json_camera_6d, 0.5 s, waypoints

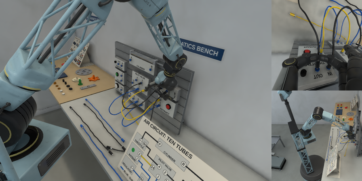R 150 32 975, -9 65 76, -69 -59 42, 0, tips 0 -6 159, 30 95 176, 0 14 160, -30 94 176. Base. Camera 769, 5 -87 -49
{"arm": {"position": [0.150, 0.032, 0.975], "rotation": [-0.719, 0.482, -0.500, -0.688, -0.592, 0.420], "gripper": 0.000, "thumb": [0.000, -0.006, 0.159], "index": [0.030, 0.095, 0.176], "middle": [0.000, 0.014, 0.160], "ring": [-0.030, 0.094, 0.176]}, "base": [0.000, 0.000, 0.000]}

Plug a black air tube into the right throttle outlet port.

{"arm": {"position": [0.155, 0.020, 0.973], "rotation": [-0.720, 0.481, -0.500, -0.688, -0.592, 0.420], "gripper": 0.000, "thumb": [0.000, 0.011, 0.146], "index": [0.030, 0.095, 0.176], "middle": [0.000, -0.011, 0.143], "ring": [-0.030, 0.094, 0.176]}, "base": [0.000, 0.000, 0.000]}
